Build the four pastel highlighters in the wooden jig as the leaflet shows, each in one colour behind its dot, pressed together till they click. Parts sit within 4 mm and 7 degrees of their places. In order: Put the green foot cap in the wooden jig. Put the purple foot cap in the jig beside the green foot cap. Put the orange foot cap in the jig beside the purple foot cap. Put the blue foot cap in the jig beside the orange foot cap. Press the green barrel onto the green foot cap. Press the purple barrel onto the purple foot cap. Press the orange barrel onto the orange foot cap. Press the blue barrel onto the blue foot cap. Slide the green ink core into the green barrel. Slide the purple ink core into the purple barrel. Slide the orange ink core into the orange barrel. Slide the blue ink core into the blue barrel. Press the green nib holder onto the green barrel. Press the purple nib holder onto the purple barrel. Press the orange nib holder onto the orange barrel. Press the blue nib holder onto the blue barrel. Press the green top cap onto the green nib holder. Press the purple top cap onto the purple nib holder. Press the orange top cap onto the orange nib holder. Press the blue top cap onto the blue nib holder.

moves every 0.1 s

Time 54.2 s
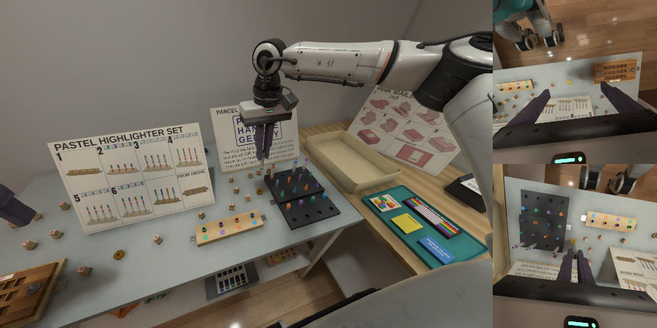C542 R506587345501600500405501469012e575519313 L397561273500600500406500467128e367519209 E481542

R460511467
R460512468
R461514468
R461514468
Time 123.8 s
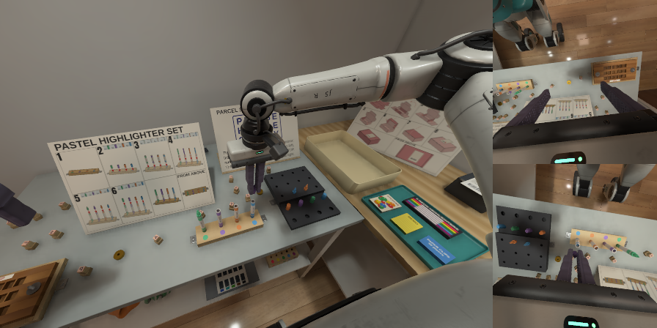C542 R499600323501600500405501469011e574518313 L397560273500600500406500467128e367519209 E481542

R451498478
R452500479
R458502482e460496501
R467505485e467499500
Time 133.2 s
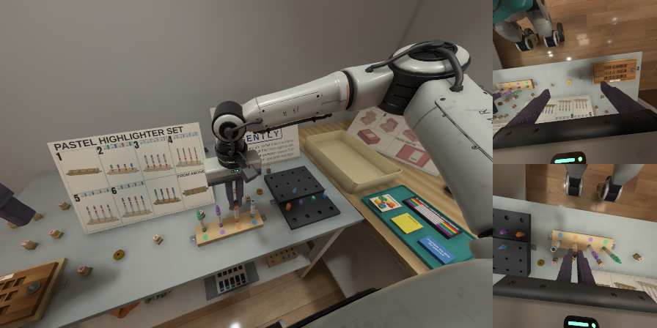C542 R488607317500600500405500469011e561522316 L397560273500600500406500467128e367519209 E481542

R501510499
hold
R501509500
hold
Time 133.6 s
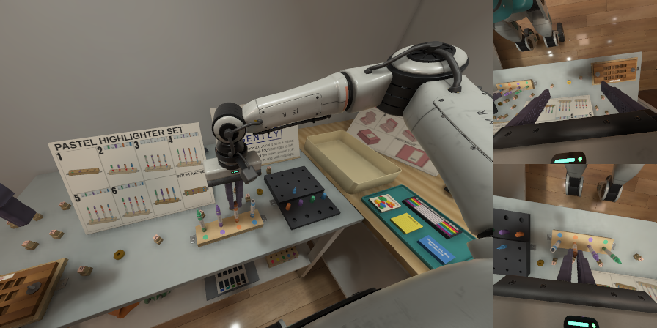C542 R488608317500600500405500469011e561522316 L397560273500600500406500467128e367519209 E481542

hold
R502505500
R502501500500500500515
R501500500
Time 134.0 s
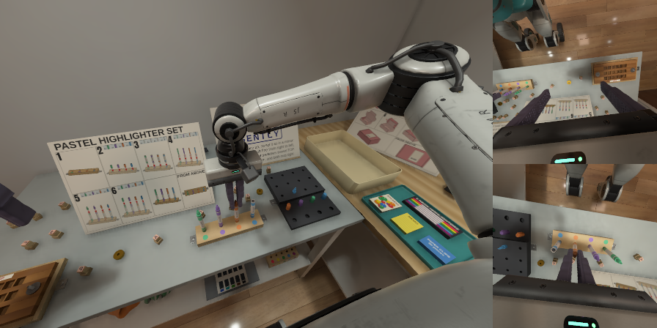C542 R488608317500600500405500469011e561522316 L397560273500600500406500467128e367519209 E481542

hold
hold
R500498500
R500487500
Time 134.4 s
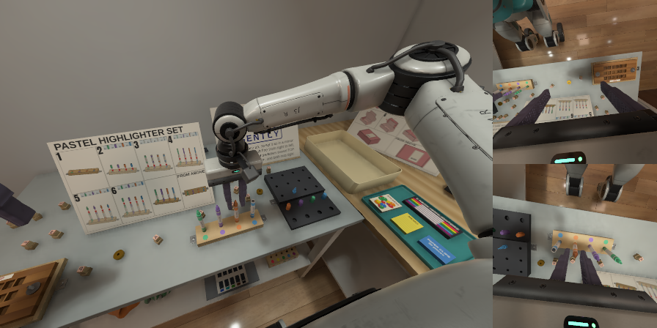C542 R488607317500600500405500469026e561522316 L397560273500600500406500467128e367519209 E481542

R501475500
R505466503e508482494
R513463507
R525472513
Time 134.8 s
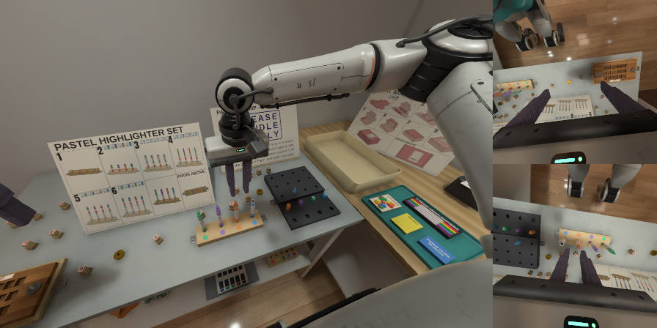C542 R492592319499600500405500469026e566515314 L397560273500600500406500467128e367519209 E481542

R536487519
R542500523
R544509523
R543514523e532511491
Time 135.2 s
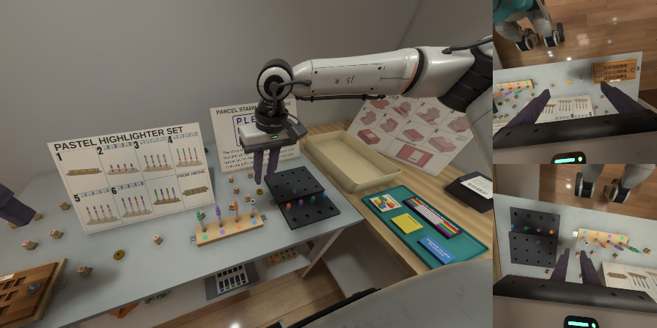C542 R511593329499600500405499469026e582518310 L397560273500600500406500467128e367519209 E481542

R542517523e529510490
R542519523
R542521522
R540525521
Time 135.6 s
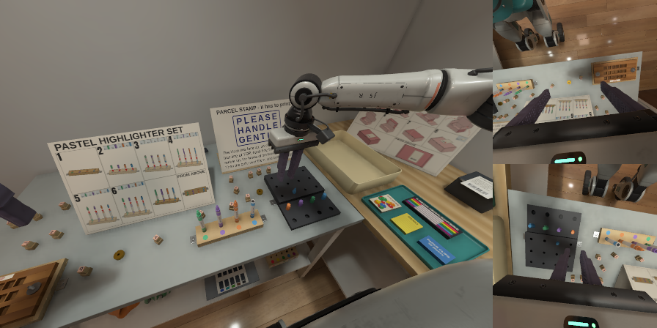C542 R529602339499600499405499469026e595524306 L397561273500600500406500467128e367519209 E481542

R536529519
R529535515
R521539511e504511499
R511538506e499509502
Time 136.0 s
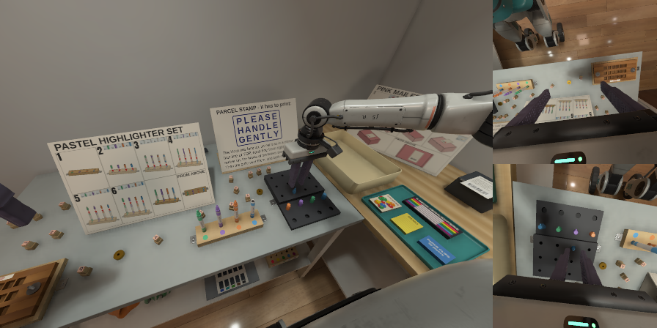C542 R541618345500600499405499469026e600531303 L397560273500600500406500467128e367519209 E481542

R503532502
R501525500
R500517500
R500508500
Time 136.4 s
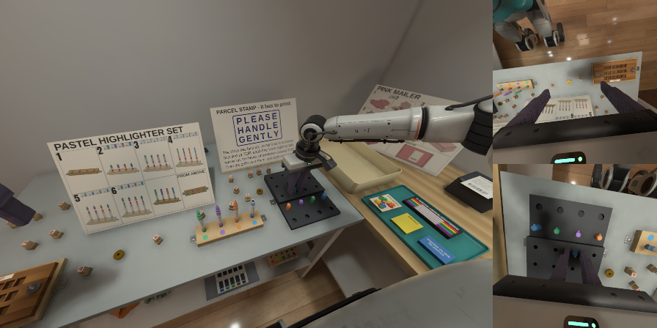C542 R541628346500600499405500469026e599535304 L397560273500600500406500467128e367519209 E481542

R500502500
hold
hold
R500500500500500500474
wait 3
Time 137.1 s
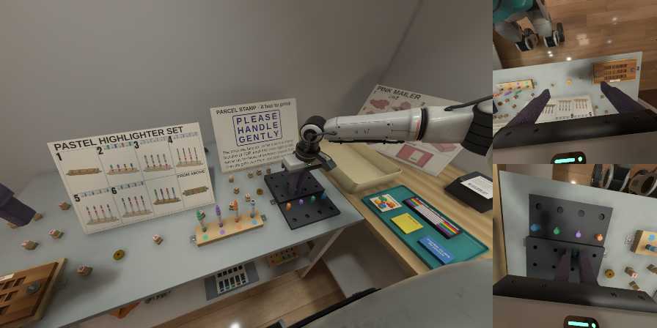C542 R541628346500600500405500469012e599535305 L397560273500600500406500467128e367519209 E481542

hold
hold
R499492500
R499480500
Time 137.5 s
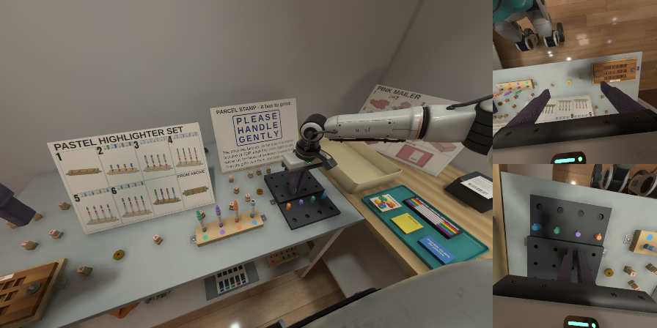C542 R541625346500600500405500469011e599534304 L397560273500600500406500467128e367519209 E481542

R494468496
R485461491
R475462485
R465469479
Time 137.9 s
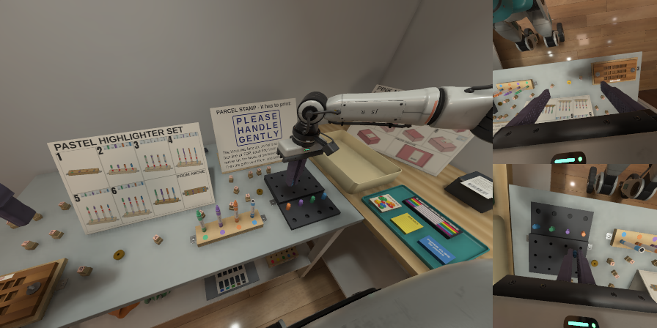C542 R533609341500600500405500469011e599529304 L397560273500600500406500467128e367519209 E481542

R460476476e477483511
R458481475
R456485474
R456488474
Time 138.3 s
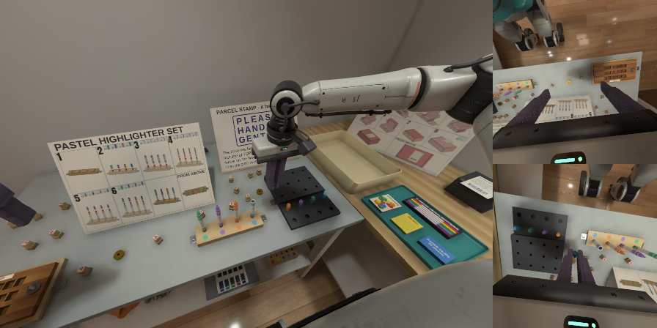C542 R514601329500600500405500469011e587523309 L397560273500600500406500467128e367519209 E481542

R461493477
R467500480e472493508
R477506486
R489511493
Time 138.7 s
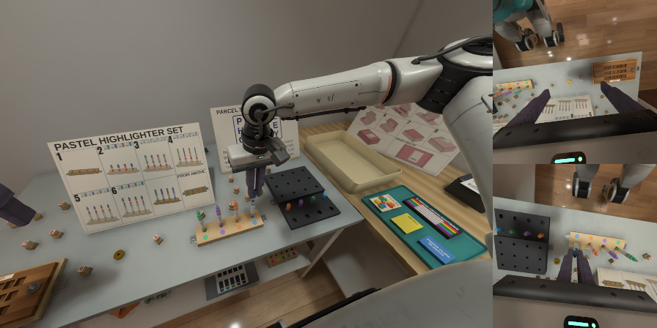C542 R502602322500600500405500469011e575520313 L397561273500600500406500467128e367519209 E481542

R497511498
hold
R500501500
hold
hold
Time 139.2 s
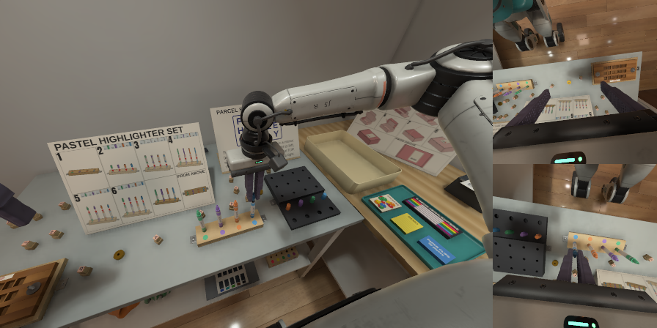C542 R501604321500600500405500469011e575521314 L397560273500600500406500467128e367519209 E481542

R500502501
R500503501
R500506500
R500508500
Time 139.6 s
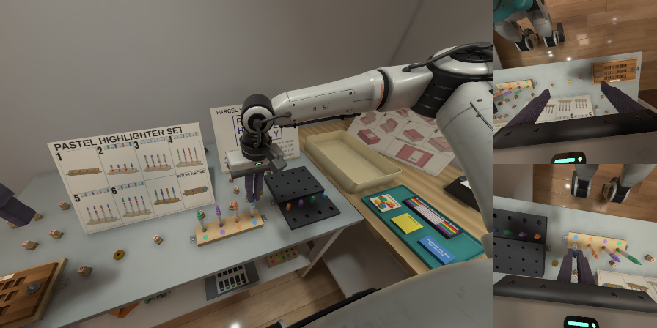C542 R501606321500600500405500469011e574522314 L397560273500600500406500467128e367519209 E481542

R500509500
R500508500
R500507500
R501509500
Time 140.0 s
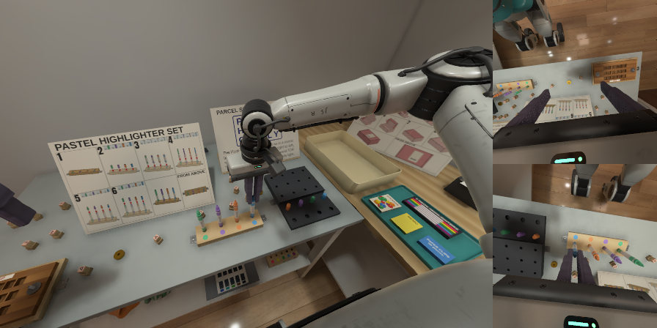C542 R501608322499600500405500469011e574523315 L397560273500600500406500467128e367519209 E481542

hold
hold
R501504499
R501501499499500499515
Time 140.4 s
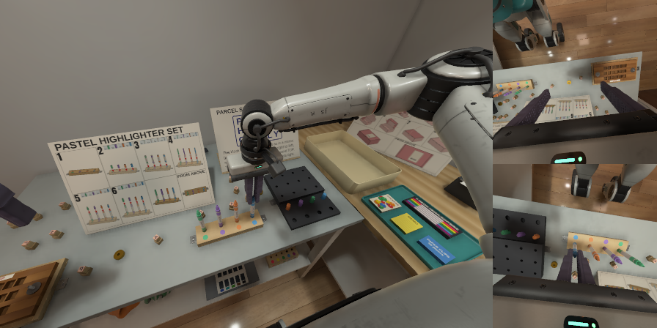C542 R501608321500600500405500469011e574523314 L397561273500600500406500467128e367519209 E481542

R501500500
R500500500500500500500
hold
hold
R500500500
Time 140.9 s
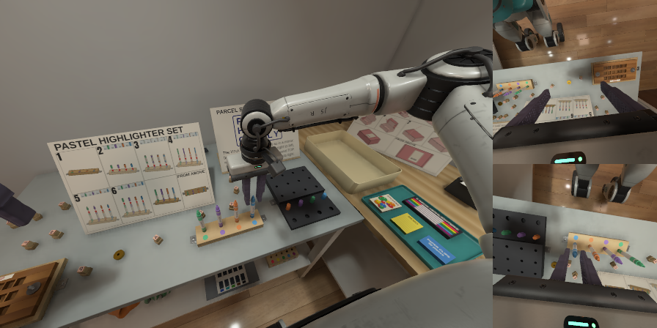C542 R501608321500600500405500469026e574523314 L397560273500600500406500467128e367519209 E481542

R500498500
R500488500
R501476501
R504468501
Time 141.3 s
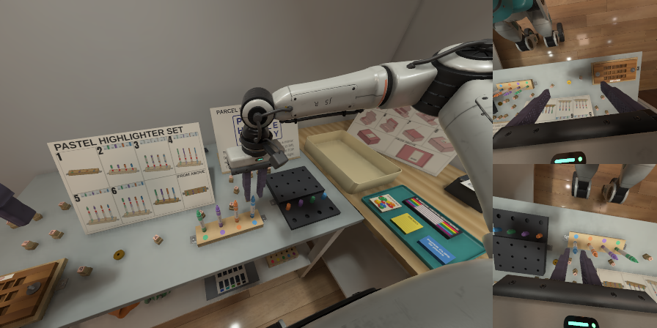C542 R501601322500600500405500469026e575521313 L397560273500600500406500467128e367519209 E481542

R509466503e510484492
R522473507
R536481511
R545489513
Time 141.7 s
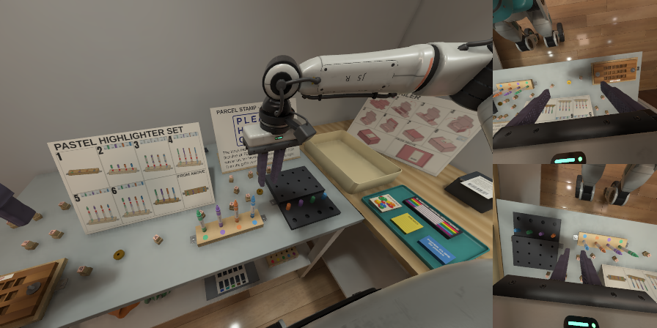C542 R513590325500600500405500469026e584517309 L397560273500600500406500467128e367519209 E481542

R548495514
R548500514e536508481
R547503514e533508480
R547506514
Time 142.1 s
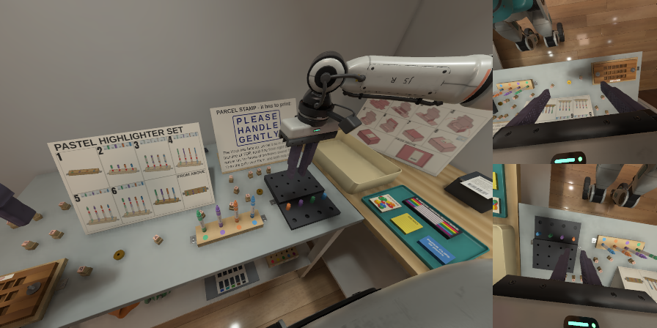C542 R535590332499600500405499469026e601521300 L397560273500600500406500467128e367519209 E481542

R547511514
R544519513
R539527511
R529536508
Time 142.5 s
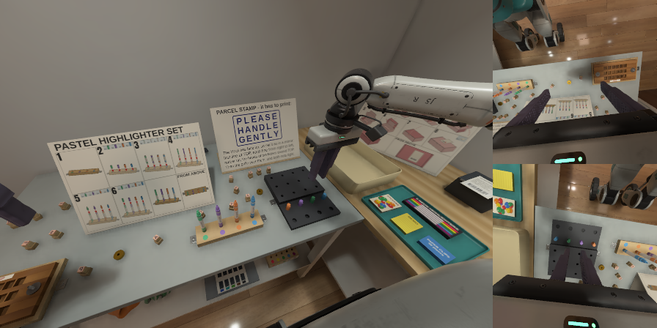C542 R553600337500600499405499469026e612529292 L397560273500600500406500467128e367519209 E481542

R519544506
R510547503e502508499
R504546501
R500539501
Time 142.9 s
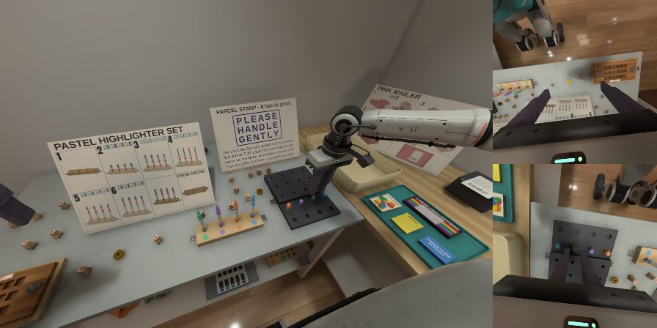C542 R557620338500600499405500469026e613534292 L397560273500600500406500467128e367519209 E481542

R500533500
R500524500
R500515500
R500507499
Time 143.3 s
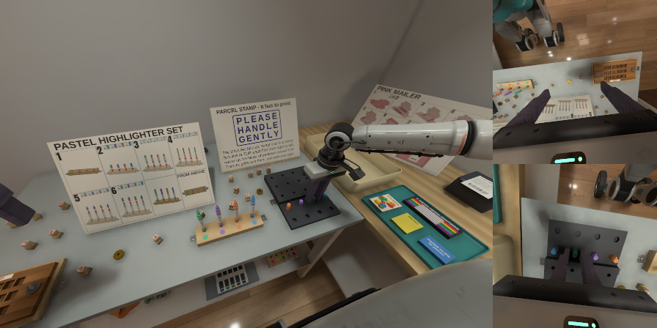C542 R557629338500600499405500469026e612536294 L397560273500600500406500467128e367519209 E481542

hold
R500500500
hold
R500500500500500500474
hold
R500500500
hold
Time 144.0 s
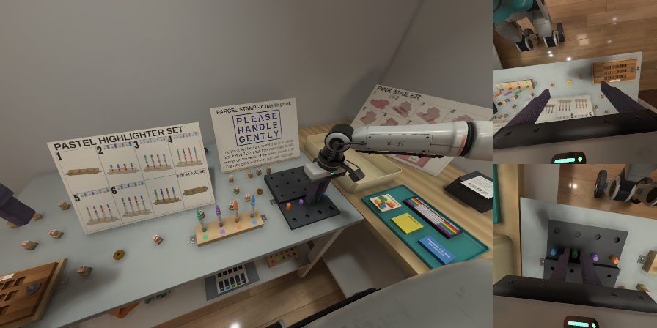C542 R557630338500600499405500469026e612537294 L397560273500600500406500467128e367519209 E481542

hold
hold
R500498500
R500487500
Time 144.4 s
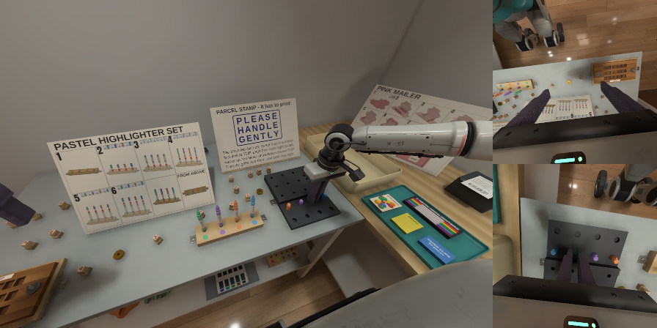C542 R557629338500600499405500469012e612537294 L397560273500600500406500467128e367519209 E481542

R499474500
R494462498
R487456496
R477458494e493484506
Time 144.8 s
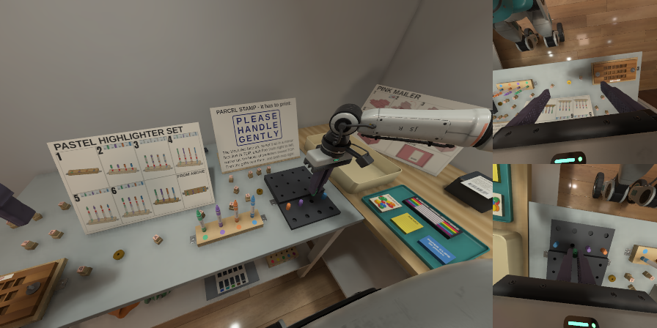C542 R554614337500600500405500469012e613533292 L397560273500600500406500467128e367519209 E481542

R467464491
R460472488
R456478486
R453483485
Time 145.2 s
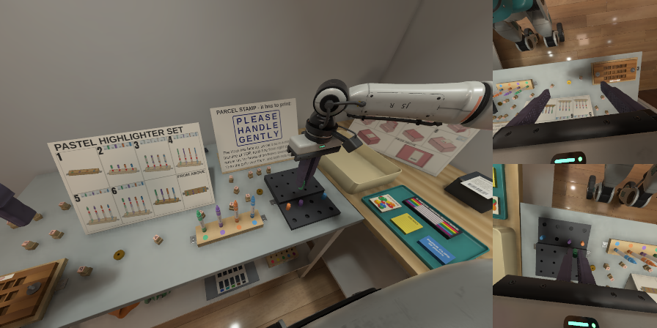C542 R537601332501600500405501469012e604527299 L397561273500600500406500467128e367519209 E481542

R452486485e467483520
R451488486e464483519
R451489486e463486517
R451492485e461489516
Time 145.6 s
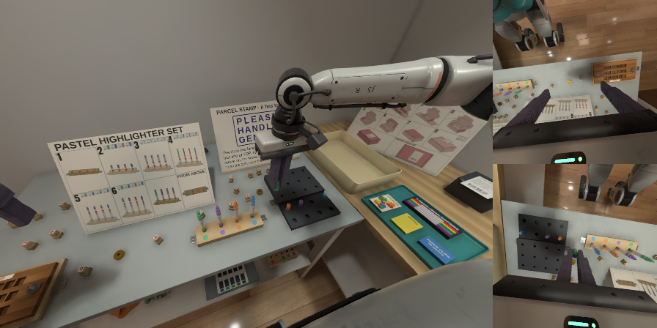C542 R516595325501600500405501469012e588519308 L397560273500600500406500467128e367519209 E481542

R451492485e459491514
R451493485e457491511
R450494485e455492508
R450495485e454494506
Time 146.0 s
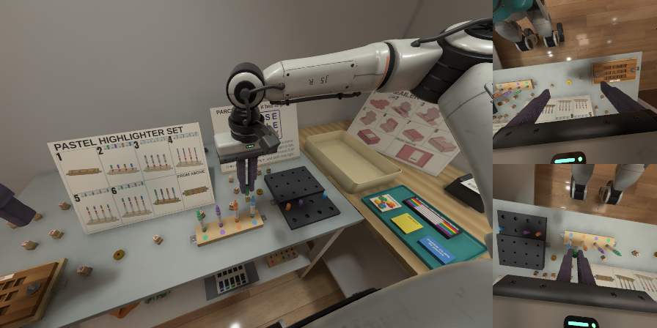C542 R494592319501600500405501469012e568515313 L397560273500600500406500467128e367519209 E481542

R451496485e454495503
R452497486e455496500
R453499486e456499497
R459502488
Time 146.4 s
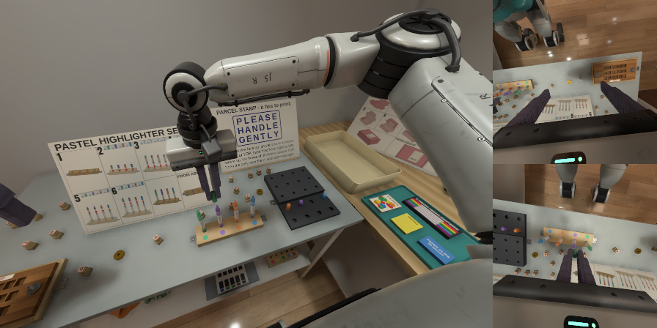C542 R472591312501600499405501469012e546514313 L397561273500600500406500467128e367519209 E481542

R468506490
R481509494
R492511498
R498508500
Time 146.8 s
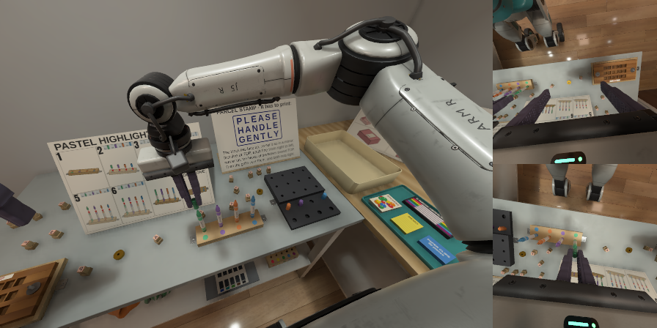C542 R462594309500600500405500469012e537516312 L397560273500600500406500467128e367519209 E481542

hold
hold
hold
R501502500
R501505500
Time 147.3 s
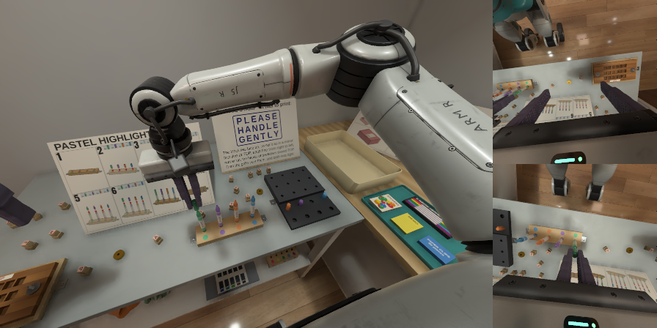C542 R463595309500600500405500469012e537516312 L397560273500600500406500467128e367519209 E481542

R501508500
R500510500
R500511500
R500511500
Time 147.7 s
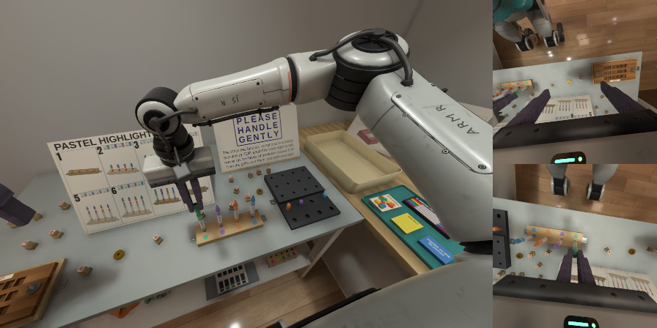C542 R463599309500600500405500469012e537518313 L397560273500600500406500467128e367519209 E481542

R500509500
R500507499
R500507499
R501508500
